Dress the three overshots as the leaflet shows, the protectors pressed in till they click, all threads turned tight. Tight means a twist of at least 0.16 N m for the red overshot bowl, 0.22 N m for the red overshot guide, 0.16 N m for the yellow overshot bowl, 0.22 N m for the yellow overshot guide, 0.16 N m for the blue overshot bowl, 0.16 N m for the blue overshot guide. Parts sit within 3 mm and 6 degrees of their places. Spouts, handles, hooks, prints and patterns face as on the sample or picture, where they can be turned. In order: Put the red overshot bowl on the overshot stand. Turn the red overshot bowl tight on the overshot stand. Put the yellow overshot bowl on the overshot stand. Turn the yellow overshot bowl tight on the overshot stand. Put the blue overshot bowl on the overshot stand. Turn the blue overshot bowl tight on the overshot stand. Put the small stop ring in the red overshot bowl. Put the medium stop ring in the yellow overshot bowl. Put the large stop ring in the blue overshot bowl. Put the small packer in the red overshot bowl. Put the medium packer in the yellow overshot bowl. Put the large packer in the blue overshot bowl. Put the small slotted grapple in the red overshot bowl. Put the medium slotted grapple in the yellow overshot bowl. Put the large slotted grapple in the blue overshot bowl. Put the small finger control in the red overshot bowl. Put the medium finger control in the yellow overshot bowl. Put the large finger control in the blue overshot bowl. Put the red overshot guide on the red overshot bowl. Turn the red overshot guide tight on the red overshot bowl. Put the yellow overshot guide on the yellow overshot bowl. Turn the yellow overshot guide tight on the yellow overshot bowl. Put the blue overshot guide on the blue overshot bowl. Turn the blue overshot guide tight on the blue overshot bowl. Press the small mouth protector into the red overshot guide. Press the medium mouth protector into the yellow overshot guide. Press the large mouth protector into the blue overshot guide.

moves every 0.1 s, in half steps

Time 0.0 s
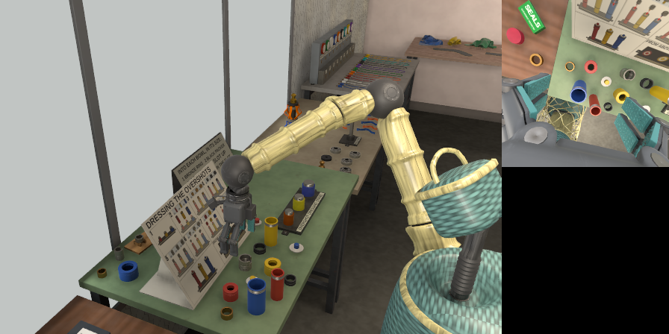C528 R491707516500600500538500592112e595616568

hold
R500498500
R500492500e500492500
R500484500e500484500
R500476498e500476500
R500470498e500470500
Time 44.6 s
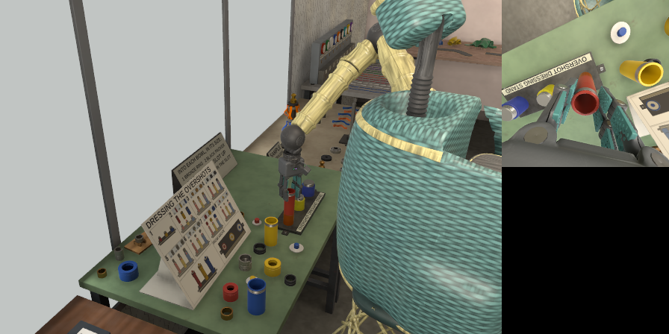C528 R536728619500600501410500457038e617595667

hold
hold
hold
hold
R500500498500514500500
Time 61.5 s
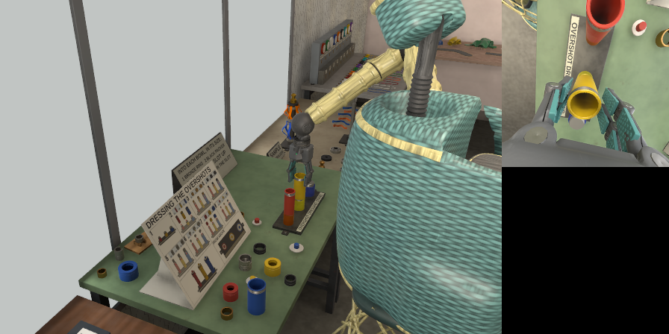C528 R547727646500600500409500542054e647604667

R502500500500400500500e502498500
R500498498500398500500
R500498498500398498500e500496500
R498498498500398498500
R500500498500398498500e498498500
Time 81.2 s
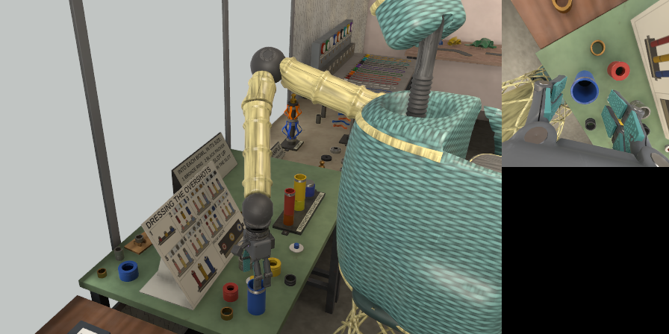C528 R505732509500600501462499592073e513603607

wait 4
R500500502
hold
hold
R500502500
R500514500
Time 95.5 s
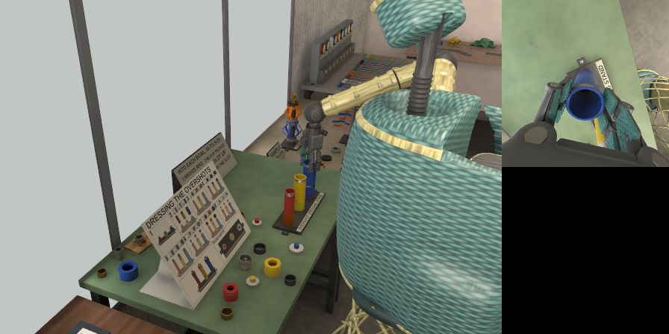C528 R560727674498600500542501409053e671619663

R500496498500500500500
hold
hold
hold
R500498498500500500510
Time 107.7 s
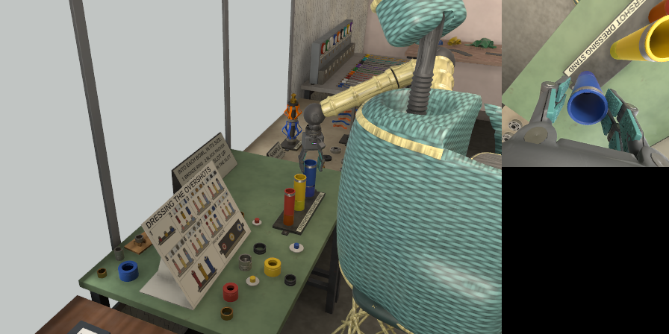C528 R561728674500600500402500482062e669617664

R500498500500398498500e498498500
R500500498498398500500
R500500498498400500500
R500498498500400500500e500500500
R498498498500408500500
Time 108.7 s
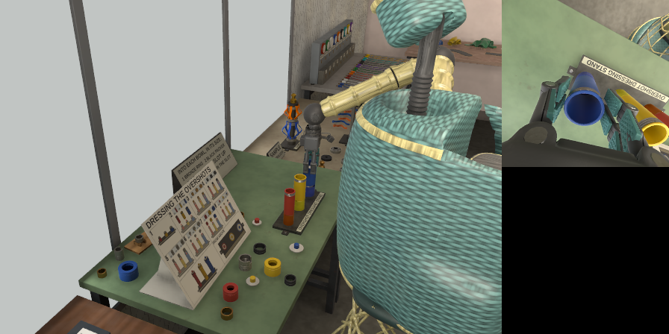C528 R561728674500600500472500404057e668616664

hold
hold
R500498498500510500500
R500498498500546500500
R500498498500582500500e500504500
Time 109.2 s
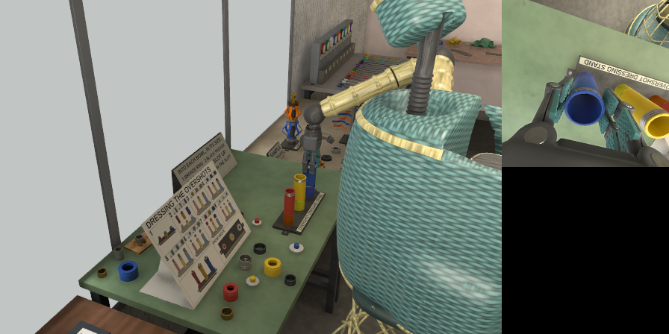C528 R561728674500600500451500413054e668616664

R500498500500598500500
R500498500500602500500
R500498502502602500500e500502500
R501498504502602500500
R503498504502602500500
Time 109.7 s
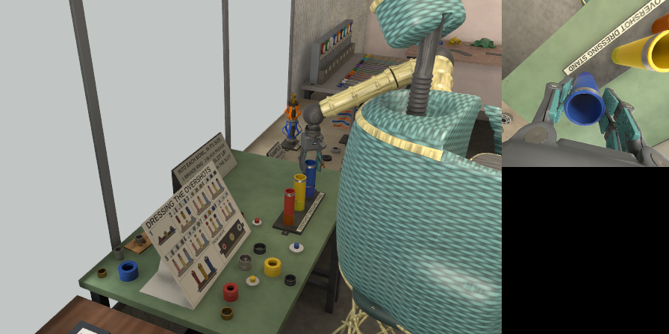C528 R560728673500600499401500489054e668617664

R505498505502602500500e508508499
R507498505502602500500
R509498504502602500500
R511500504502602498500
R511500504502602498500e506504499
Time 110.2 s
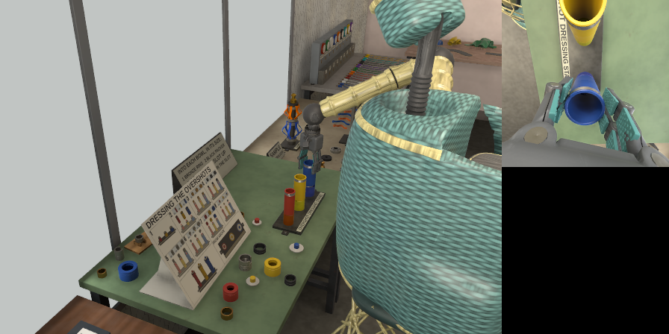C528 R559728673498600499432500574054e668617664

R513500502501602496500e504506499
R513500502501602496500e502502500
R514500499501602496500e502502500
R514500499501602496500
R514500497499602494500
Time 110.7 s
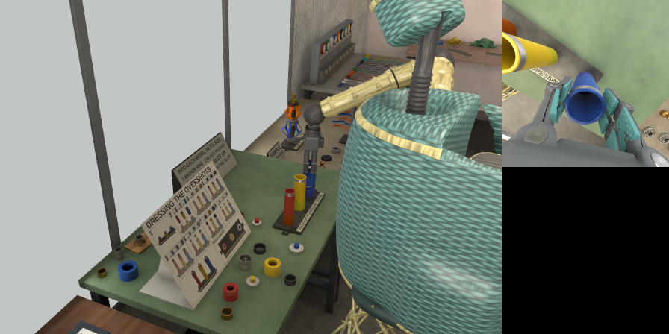C528 R559728674498600501521500598054e669618664

R511500496499600494500e494498501
R511500496497600496500e502504500
R511500494498600498500e504504499
R511500494498602498500e502502500
R511500494498602498500e504502499
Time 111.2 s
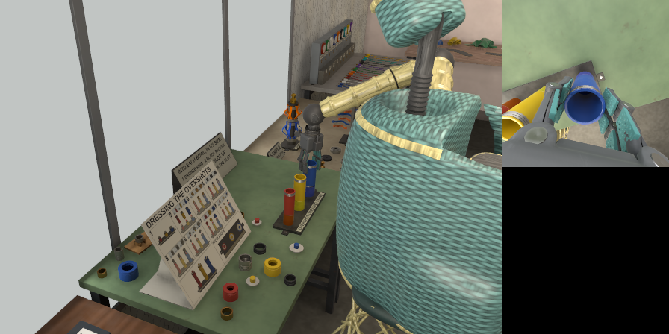C528 R560729674499600501591500541054e669618664

R509500494498600498500e504506499
R509500492498600498500e504506499
R509500492498602498500
R509500492498602500500
R507500493498600500500
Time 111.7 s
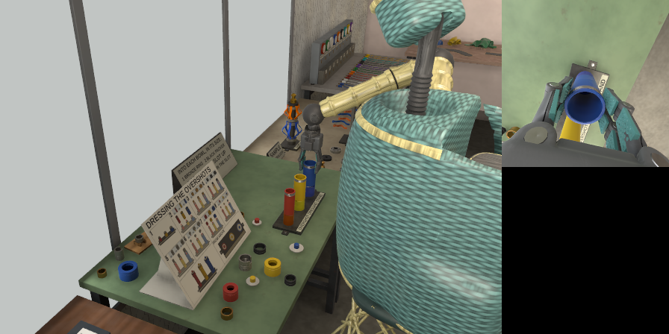C528 R560729674500600500587500450054e669618664

R507500493500602500500e508510499
R505500493500600500500
R505500495500570500500
R505498495500530500500
hold
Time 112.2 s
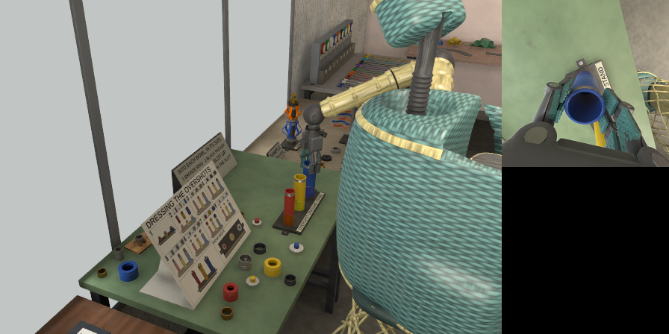C528 R560729674500600500543500410054e669619664

hold
R500498498500500500500
hold
hold
hold
R502498498500500500510
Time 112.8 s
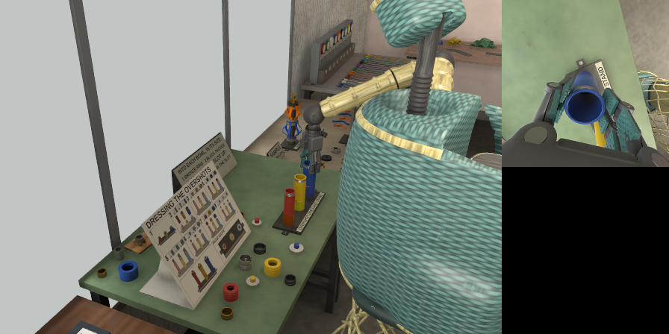C528 R560729674500600500543500410054e669619664

R502498498500500500508
hold
hold
R500500498500492500500
R502500498502462498500
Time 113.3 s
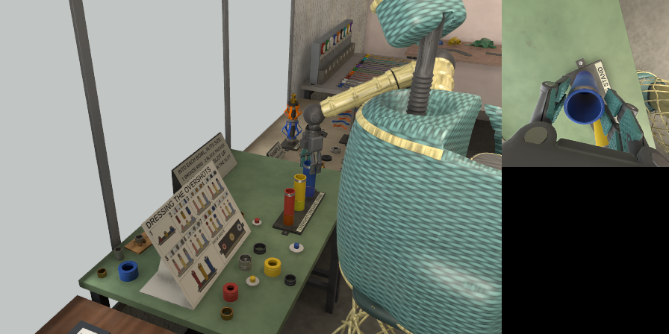C528 R561729674500600500544500410062e669619664

R502498498502428498500
R501498496500412500500e504502499
R499500496498410500500
R500500498500410500500
R498500500500410500500e500502500
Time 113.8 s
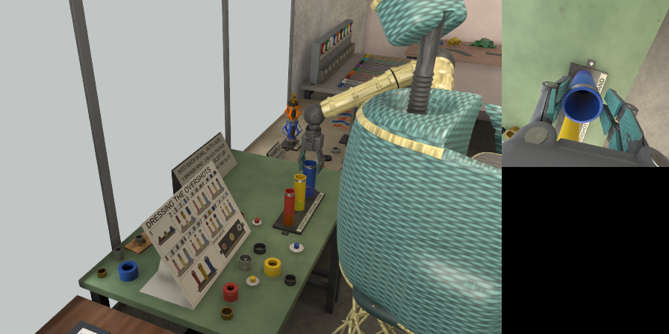C528 R561729674500600500594500466062e669618664

R498498500500412498500
R500498498500410498500
R500498498500410500500
R500500498500416500500e502502500
R500498498500448500500
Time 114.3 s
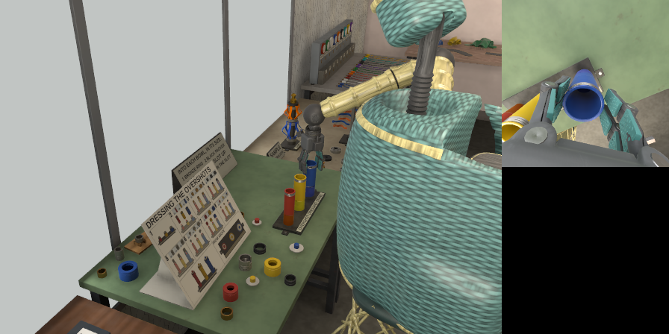C528 R561729674500600500589500545062e669618664

R500498498500480500500
hold
R500500498500500500482
hold
hold
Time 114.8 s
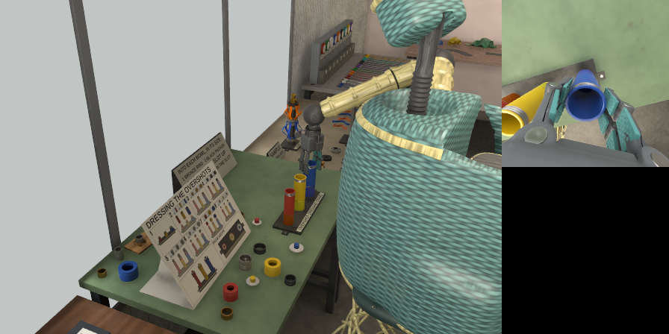C528 R560729673500600500585500553054e669618664

R502500502
R502500502500508498500
R502500502500542498500
R502500502502580500500
R502500502502600500500e502504500
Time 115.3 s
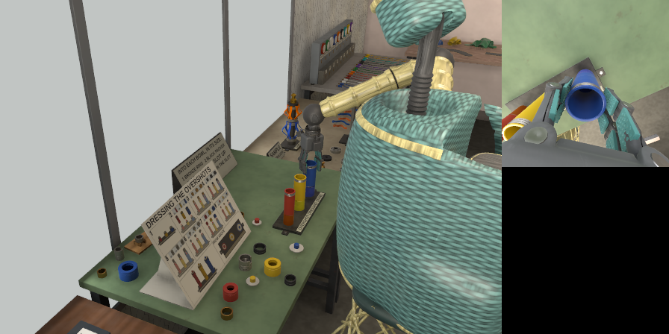C528 R560729673500600500597500526054e668618664

R505500503502606500500
R505500503500606500500
R507500503500600500500e506502499
R507500503502568498500
R507500503502530498500
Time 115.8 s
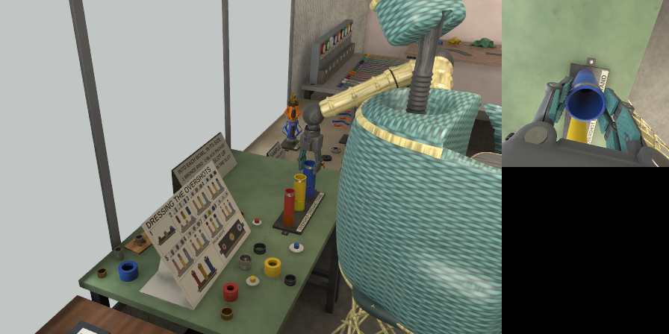C528 R560729673499600499583500444054e668618664

hold
hold
R509500502502518498500
R509500502502530498500e506508499
R509500502502522498500e508508499
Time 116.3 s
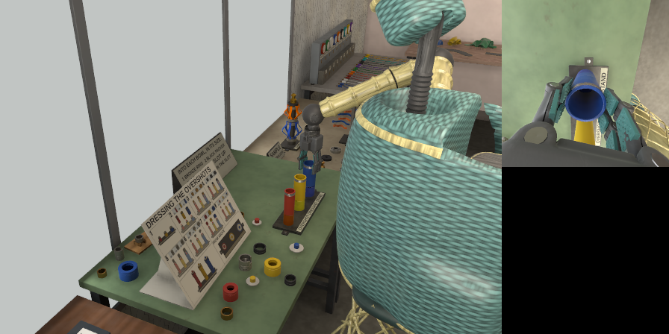C528 R560729673499600499575500434054e668618664

Re506502499
hold
R509500502502502498500
R509500502502504498500
R509500502502512498500
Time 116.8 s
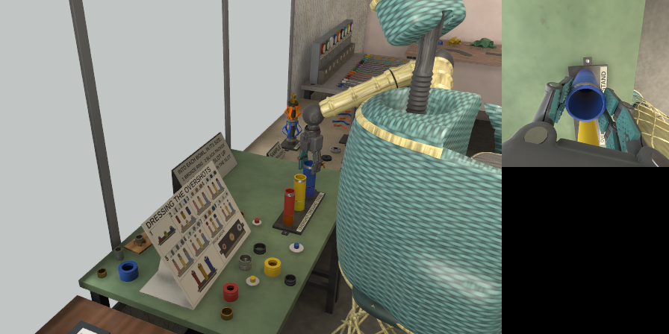C528 R560729673499600499571500430054e669618664

R509500502502522498500
R511500502502528498500
R511500502502526498500
R511500502502516498500
hold
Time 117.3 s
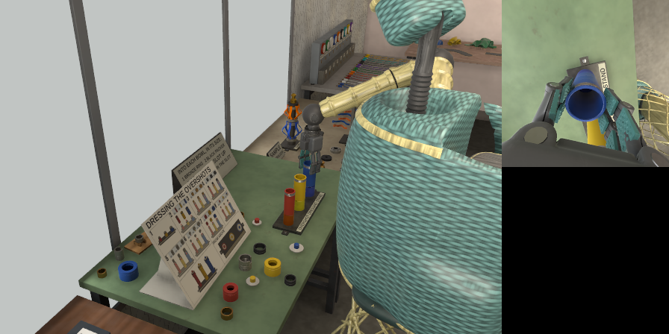C528 R559729674499600499558500418054e669618664

hold
R510500500502514498500
R510500500502524498500
R510500500502528498500
R510500500502526498500
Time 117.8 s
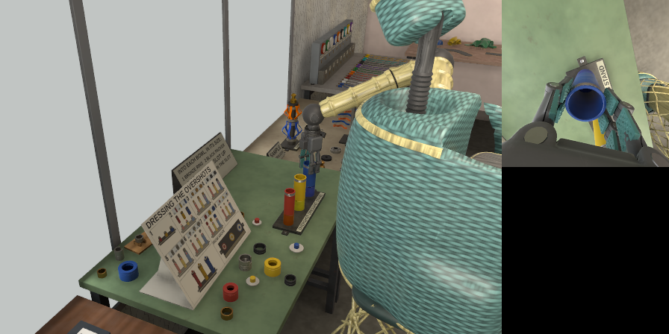C528 R559729674499600499544500410054e669618664

R510500500502516498500
hold
hold
R502498500500500500500
hold
hold
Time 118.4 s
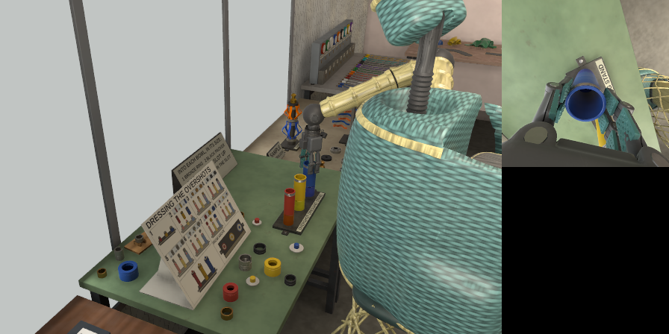C528 R559729674498600499540500409054e669618664

hold
R500498498500500500500
hold
hold
hold
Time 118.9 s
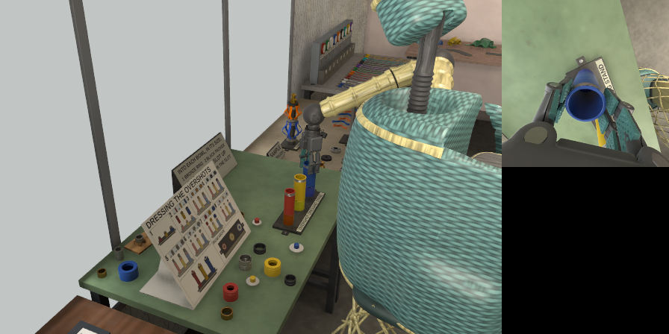C528 R559729674498600499540500409054e669618664

R500498498500500500510
R500498498500500500508
hold
hold
hold
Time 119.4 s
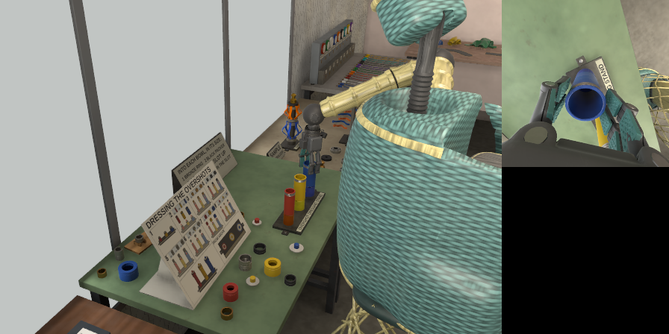C528 R559729674498600499540500409062e669618664

R502500500501476496500
R508500500503436495500
R508500500502408498500
R506500499500400500500e510508498
R500498498500398500500
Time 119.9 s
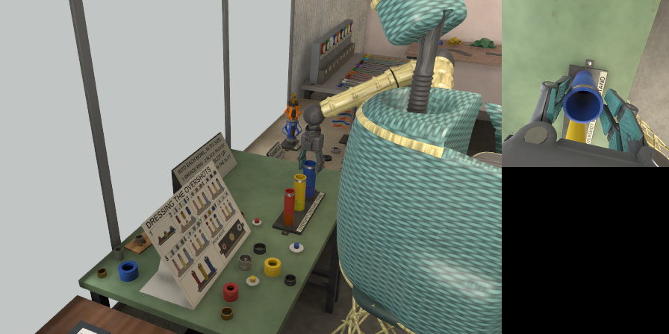C528 R561729674500600500589500455062e669618664

R500500498500398500500
R498500498500396498500
R500498498500396498500e500500500
R500498498500410500500
R502500500500450500500
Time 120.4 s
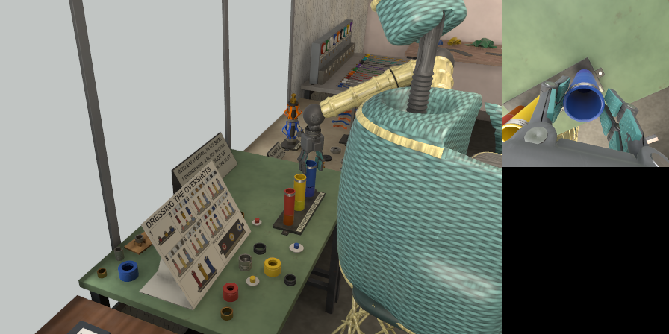C528 R561729674500600500592500540062e668618664

R500498500500484500500
R498498498
R497498496500500500482
hold
hold
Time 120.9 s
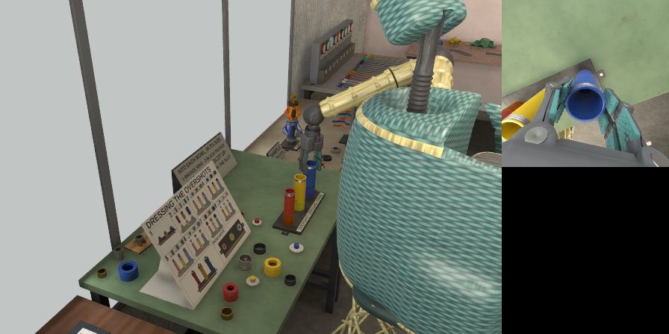C528 R560729674500600500590500543054e668617664

R504500501
hold
hold
R504500501500514500500
R504500501500524500500
R504500501500528500500
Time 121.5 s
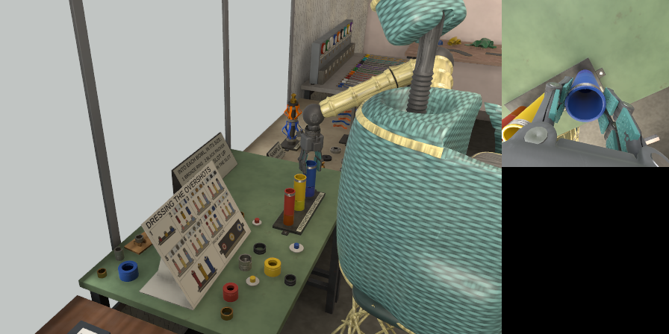C528 R560729674500600500595500533054e668617664

R504500501500526500500
R504500501500516500500
hold
hold
R506500501500514500500
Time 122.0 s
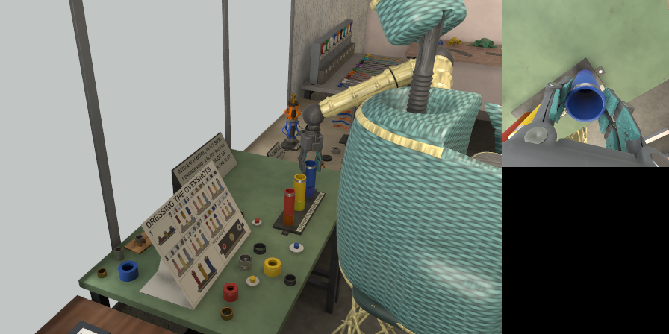C528 R560729674500600500597500523054e668617664

R506500501500528500500
R506500501500532500500
R506500501500532500500e508508499
R506500501500532500500
R506500501500530500500
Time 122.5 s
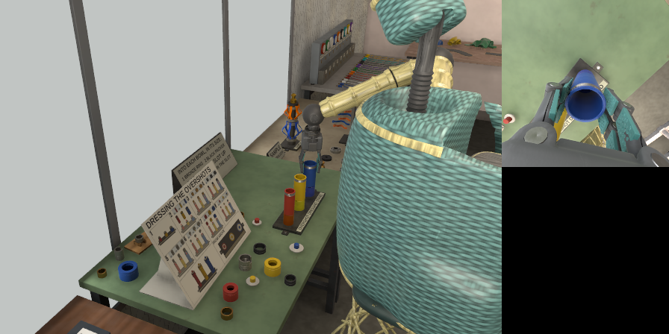C528 R560729674500600500600500495054e668617664

R506500501502520500500
hold
hold
R506500501500514500500
R506500501500528500500
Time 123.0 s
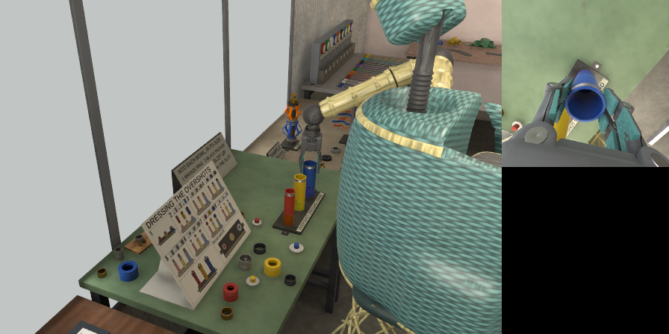C528 R560729674500600500598500483053e668617664

R506500501500532500500
R506500499500532498500
R506500499502532498500
R506500499502530498500
R506500499500520498500
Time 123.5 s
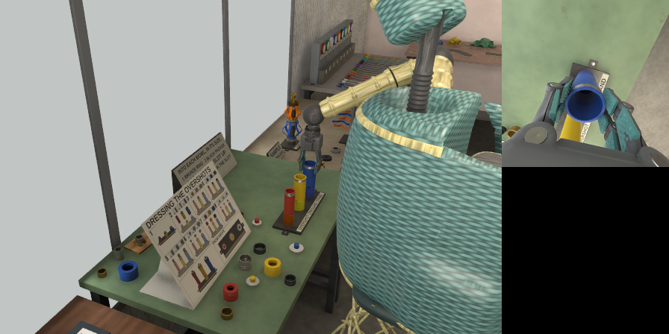C528 R560729674499600500590501457053e668617664

hold
hold
R506500499500514498500e506508499
R506500499500526498500
R506500499500532498500
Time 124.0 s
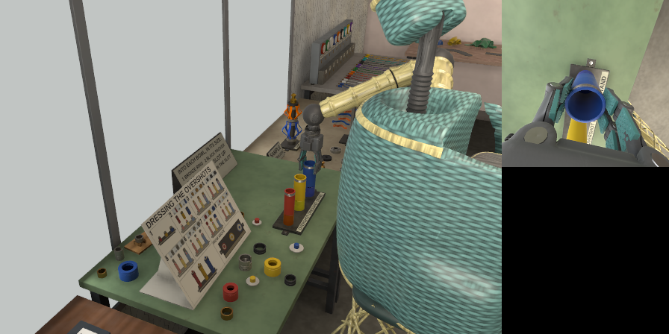C528 R560729674499600500584501445053e668618664

R506500499500532498500
R508500499500532498500
R508500499500530498500
R508500499502520498500
hold
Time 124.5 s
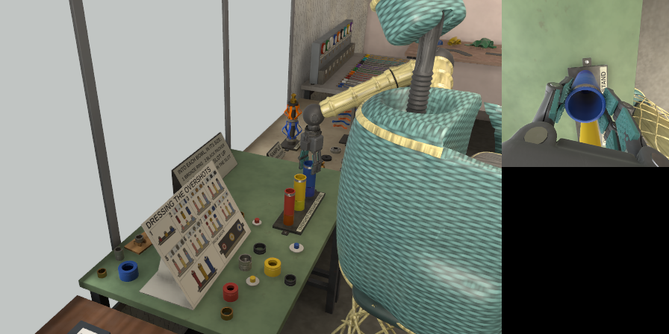C528 R560729674499600500569500428053e668618664

hold
R508500499500514498500
R508500499500528498500
R508500499500532498500
R508500499500532498500
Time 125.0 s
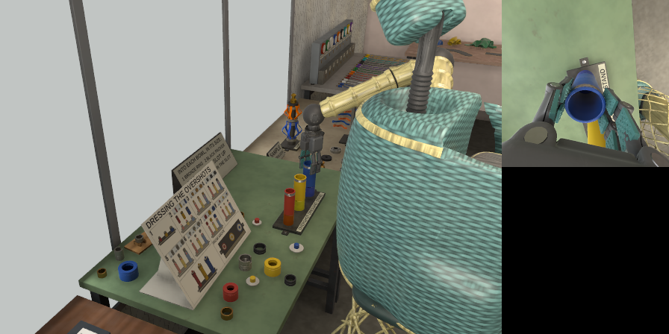C528 R560729674499600500555500416053e668618664

R508500499500532498500
R508500499502530498500e504506499
R508500499502520498500
hold
hold
R502498498500500500500
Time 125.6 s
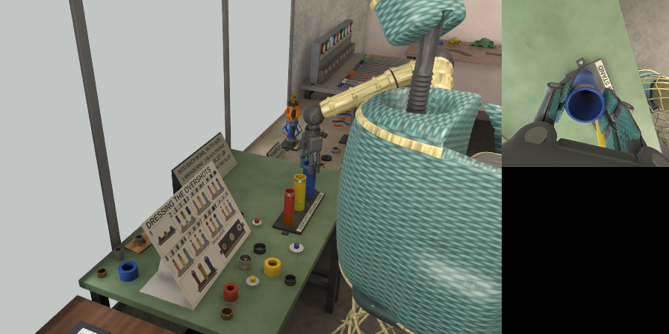C528 R560729674499600500540500408053e669618664

hold
hold
hold
R500498498
hold
hold
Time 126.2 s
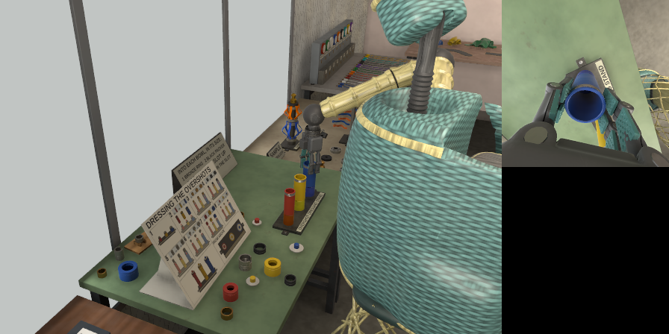C528 R560729674499600500540500408053e669618664

hold
R500498498500500500510
R500498498500500500508
hold
hold
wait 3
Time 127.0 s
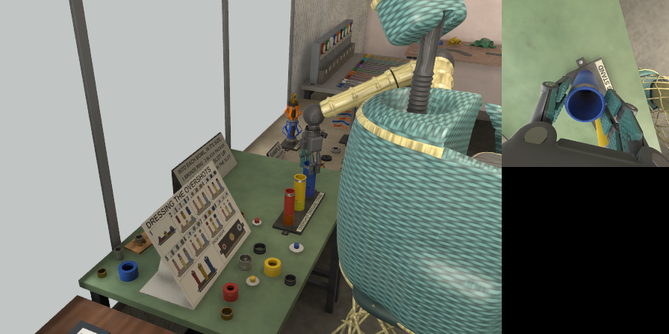C528 R560729674499600500540500408061e669618664

R502500500500474498500
R506500499501434496500
R504500497502408498500
R502500498500400500500e504502499
R500500498498398500500
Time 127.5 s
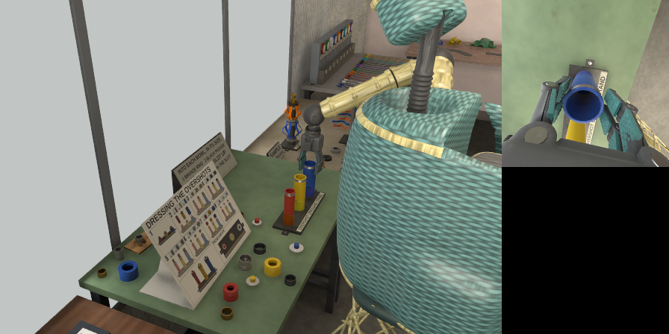C528 R561729674500600500589500455061e668617664

R502500500500398498500
R500498500500398500500e502500500
R498498498500398500500
R500498498500410500500e502504500
R500498498500448500500
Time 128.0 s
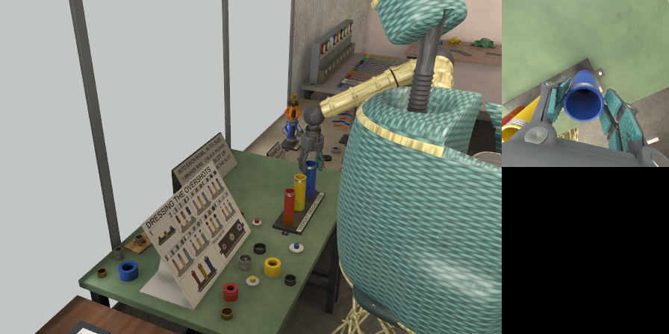C528 R561729674500600500592500540061e668617664

hold
R500500498500498500500
R500500498500500498483
hold
hold
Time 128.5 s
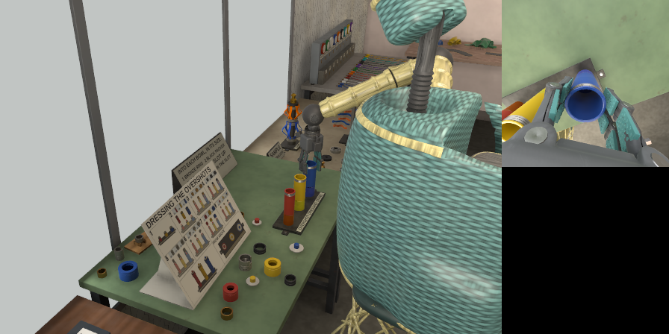C528 R560729674500600500591500542053e668617664

hold
hold
hold
R506500499500514500500
R506500499500526500500
